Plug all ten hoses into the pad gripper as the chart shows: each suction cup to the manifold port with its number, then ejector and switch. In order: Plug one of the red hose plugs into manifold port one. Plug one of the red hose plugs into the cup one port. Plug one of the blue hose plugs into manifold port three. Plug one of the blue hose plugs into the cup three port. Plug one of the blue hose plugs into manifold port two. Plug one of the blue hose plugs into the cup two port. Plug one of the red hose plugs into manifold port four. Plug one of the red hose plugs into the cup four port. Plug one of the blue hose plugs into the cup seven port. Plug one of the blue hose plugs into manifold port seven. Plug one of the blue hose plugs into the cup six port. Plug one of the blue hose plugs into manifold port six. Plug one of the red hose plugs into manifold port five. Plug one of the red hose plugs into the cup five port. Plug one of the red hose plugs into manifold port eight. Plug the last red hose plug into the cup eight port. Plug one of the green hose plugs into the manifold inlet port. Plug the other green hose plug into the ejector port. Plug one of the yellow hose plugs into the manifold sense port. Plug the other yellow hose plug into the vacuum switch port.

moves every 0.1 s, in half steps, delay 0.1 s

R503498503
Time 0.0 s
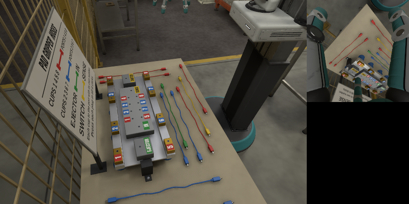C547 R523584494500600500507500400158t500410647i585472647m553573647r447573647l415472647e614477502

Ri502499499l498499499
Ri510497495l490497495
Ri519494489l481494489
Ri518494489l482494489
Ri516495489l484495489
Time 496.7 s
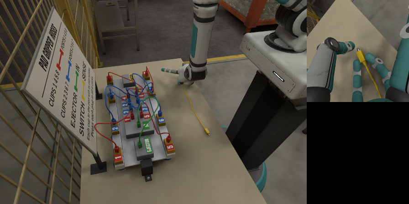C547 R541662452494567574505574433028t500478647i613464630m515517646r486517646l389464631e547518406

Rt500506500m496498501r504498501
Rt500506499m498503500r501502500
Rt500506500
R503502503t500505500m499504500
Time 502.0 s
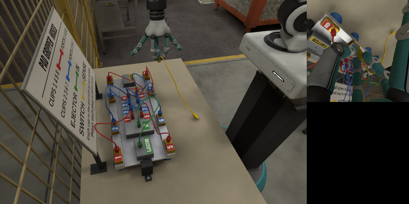C547 R504613424508596473519472406015t500486646i609465633m511512648r489512647l389464631e576489424

R442510458464498494500m473496487
R436518461467498494500
R432528463471498494500m472496487r527496487
R431540467480498496500
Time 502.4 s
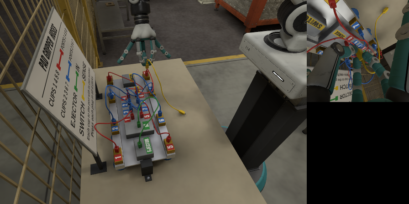C547 R490615414512585449519448417015t500486646i609465633m511512647r489512647l389464631e562501427

R436550471486500499500m472496486r528496487
R452556479m471496486
R469558488r529496486
R485552493m470496485
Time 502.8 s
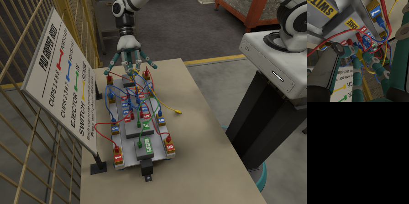C547 R477625408514579440519438424015t500486646i609465633m511512647r489512647l389464631e550517429

R495544496r529495486
R500528500i504498496r530495485
R502518501i505498495m469496484
Ri505498495
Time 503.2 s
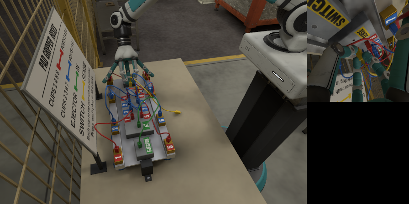C547 R474634407514579440518438424015t500486646i609465632m511512647r489512647l389464631e546524429

Ri505498494r531495484
Ri505498494m468496484
Ri505498494m468496483r532495484
Ri506497493
Rm467496483r532495483
R503500500r533495483
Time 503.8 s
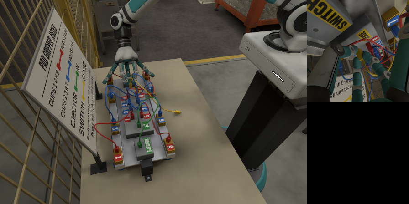C547 R474635407514579440518439423015t500486646i613463629m511512647r489512647l389464631e546525429

Ri504498494m467496482
Ri504498494m466496482r534495482
R503498500i504498494
Ri504498493m465496482
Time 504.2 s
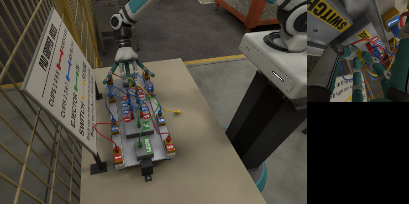C547 R474635407514579440518438423015t500486646i614463628m511512647r489512647l389464631e545525429

Ri505498492m465496481
R503502500i506498492r535495481
R504506501i506498492m464497481
R504508501i505499492
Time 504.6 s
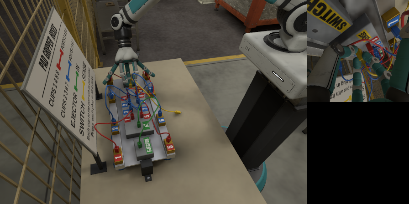C547 R474636407514579440518438423015t500486646i616462626m511511647r489512647l389464631e545525429

R504508501i505499492m464496480r536494480
R502510501i505499492
R502510501i504498492r537494480
R500510503i504498493
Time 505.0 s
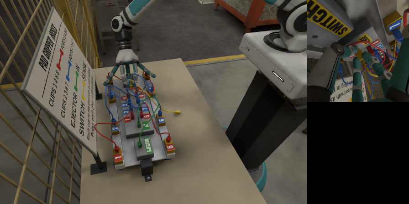C547 R474638407514579440518438423015t500486646i618462624m511511647r489512647l389464631e545526429

R502510504i503498494r537494479l497499497
R502510504i503498494l497498496
R503508503i503498494m463495480
Ri503498494l497498496
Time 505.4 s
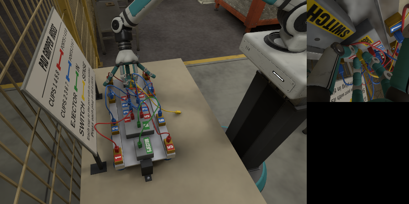C547 R474639408514579440518438423015t500486646i619462623m511512647r489512647l388464630e544527429

Ri503498494l495498495
Ri502498495m463495479r537493478l494498494
R504508501i502498495l495499494
R504512501i502499495m463494479l499500497
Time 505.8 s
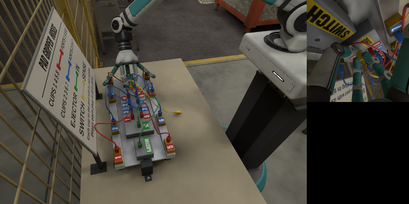C547 R474639408514579440518438423015t500486646i618461623m511512647r489512647l385462627e544527429

R504516501i503499495r538492478
R506520499i503499495l500500499
R506522499i503499495r538492477
R506522499i503499495
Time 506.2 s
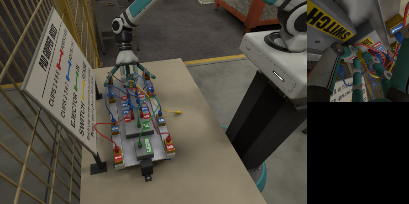C547 R474640408513579440518438423014t500486646i618462624m511511647r489512647l391465631e544528429

R506518499t500498501i502499495m463493478r538492477l495498496
R506518502t500496502i502498495
R506512502i502498495m462493478l495498496
R504504501i503498494r538491476
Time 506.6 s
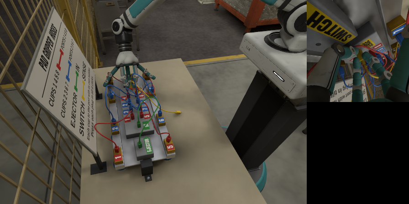C547 R474641408514579440518438423013t500488645i618462624m511512647r489512647l387463628e544528429

R504500501t500495503i503498494l499499500
R504500501t500495503i503498494m462493478r538491476
Rt500495503i503499494m462493478l502500502
Rt500494503i503499494
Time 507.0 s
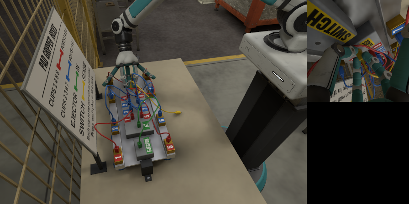C547 R474640408514579440518439423013t500487646i618461624m511511647r489511647l385462627e544528429

Ri503499494r539491476l501500501
R503502503t500499500i497501503m486498494r515497494l501500501
R502500504t500500501i495502506m494499498r507499498l501501501
Rt500500501i495502506m496499499r504499499l501501501
R502500501t500500501
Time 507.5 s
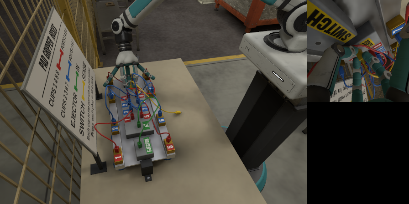C547 R474640408514579440518439423015t500488646i614463628m512512647r488512648l388463630e544528429

Rt500498500m496499498r504499498
Rt500494500i501499499m498502498r502502498
Rt500490501m500505499r500505499l499499499
Rt500489501m501506499r500506499l498499498
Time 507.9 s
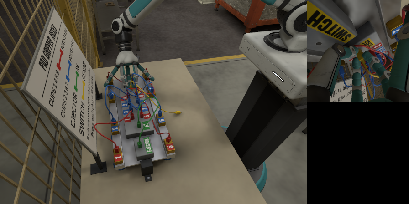C547 R474640408514579440518438423016t500488646i611464631m512512647r487513648l389464631e544528429

Rt500489502m501506500r500506500
Rt500488503i501500499m501505500r500505500
Rt500488504i501500499m500504500
Rt500488504m500501500r501502499
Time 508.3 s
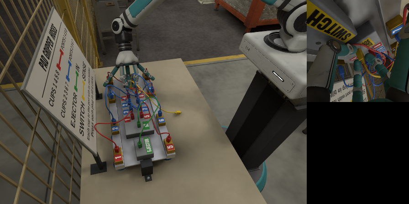C547 R474640408514579440518438423026t500483644i612463630m514518647r486519647l387464629e544528429

Rt500487505r501500500
Rt500487505m500499500r500499500
R502502501t500483505m501501500r498501500
R502498501t500481505
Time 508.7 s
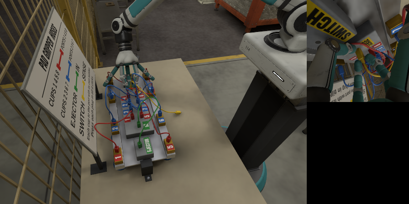C547 R474640408514579440518438423029t500481644i612464630m514520647r486520647l387463629e544528429

R502492501t500480506
R502486504t500482506m501501500
R501470506t500487504
R500452513t500491502
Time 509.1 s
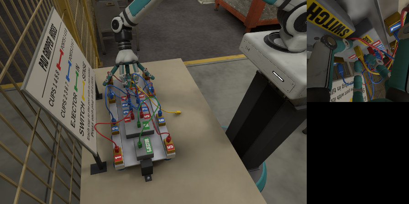C547 R474638408514579440518438423039t500469648i612464630m515521647r485521646l387463629e545526429

R499438517t500498501
R498434522t500508498
R495432525t500512497
R494434526t500511497
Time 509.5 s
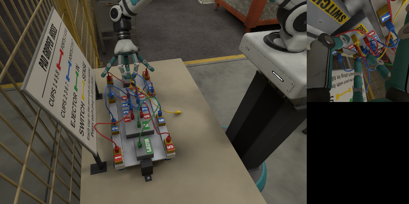C547 R474627411514579440518438423044t500463650i612464630m515521647r485521646l387463629e548521430

R496448520
hold
R503494500
hold
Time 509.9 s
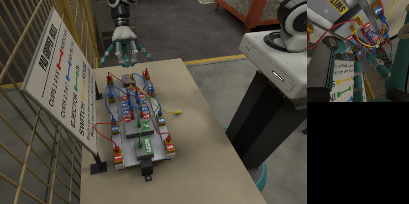C547 R472617415514579440518439423036t500473647i612464630m515521647r485521646l387463629e550517431

hold
hold
R507496501503502497500t500498500m501502500r499502500
R512492502505506494500m502502500
R522488502508512491500t500498500r499502500
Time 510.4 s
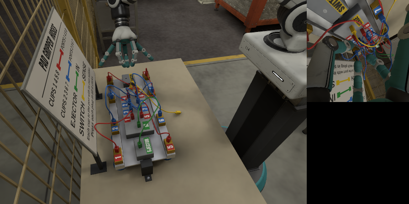C547 R473617415514579440517439423037t500473647i612464630m515521647r484521646l387463629e550517431

R530484504510518488500r499501500
R537480505515522484500
R543480504518524481500
R544484503518524481500
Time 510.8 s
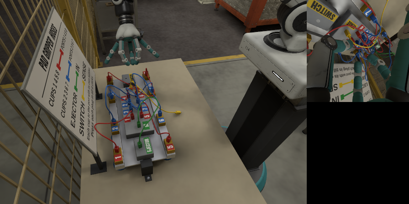C547 R478614416514582445502444417041t500471647i612464630m517523647r483523646l387463629e555510430

R546488501518524481500
R547494499518524481500
R549498496518524481500
R549502493518524481500
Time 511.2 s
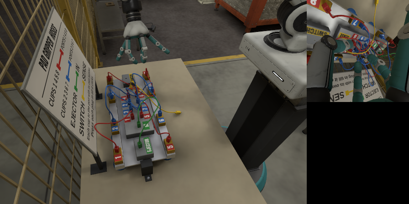C547 R488612416517587453479456412041t500471647i612464630m517523647r483523646l387463629e561502427

R552502493519524482500
R552504493521524484500
R552504493521524484500
R552508490521524484500
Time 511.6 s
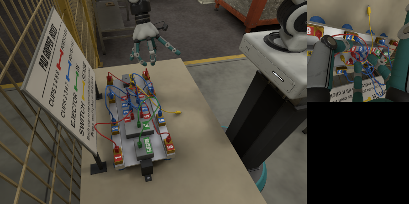C547 R499613415521590462458473413041t500471647i612464630m517523647r483523646l387463629e566496423

R550512486521524484500
R549518481523524485500
R549522475524522486500
R548526472526522487500
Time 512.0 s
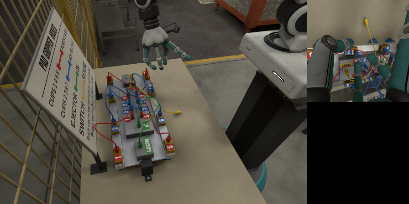C547 R509616412526593472441492420041t500471647i612464630m517523647r483523646l387463629e570492419

R550528471526522487500
R551530469527522489500
R549534468528520491500
R544540468528520494500
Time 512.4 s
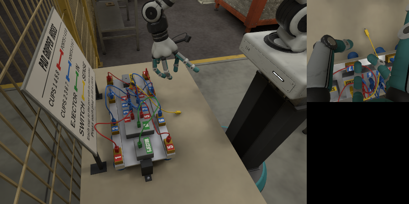C547 R519622406531594486428513431041t500471647i612464630m517523647r483523646l387463629e572491413

R539546467529520496500
R533554465530520498500
R529560464528520500500
R528566466527518501500
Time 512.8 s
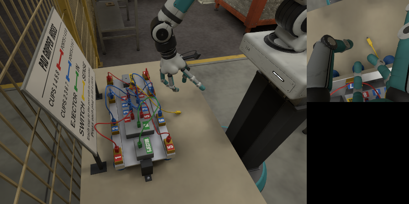C547 R528632399533594502420529447041t500471647i612464630m517523647r483523646l387463629e569493406

R525568466524514502500
R521566471517510501500
R516560480513506500500
R510546490
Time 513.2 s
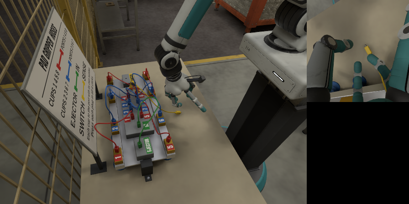C547 R532647392534593515415537462041t500471647i612464630m517523647r483523646l387463629e562501396

R505530497
R503512500
R502502501
hold
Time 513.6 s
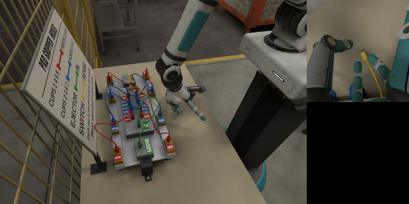C547 R534654390535592517415538464041t500471647i612464630m517523647r483523646l387463629e558506393

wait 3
R500498503
hold
hold
R502500504
hold
R500500503500498500500
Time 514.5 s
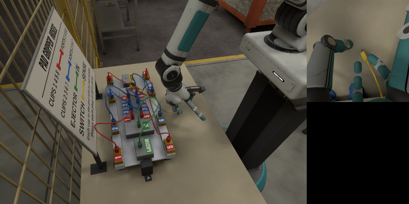C547 R533654390534592517415538464041t500471647i612464630m517523647r483523646l387463629e558506393

R497508503497494497500
R496520505495492496500
R495524503
R496522499
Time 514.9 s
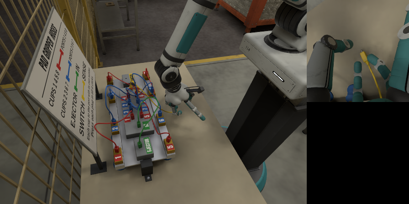C547 R533656390535592517417539461041t500471647i612464630m517523647r483523646l387463629e556508393

R496516499
R499510502t500502500m499499500r501499500
R497504500t500505500m497496500r503496500
R497502500t500505500
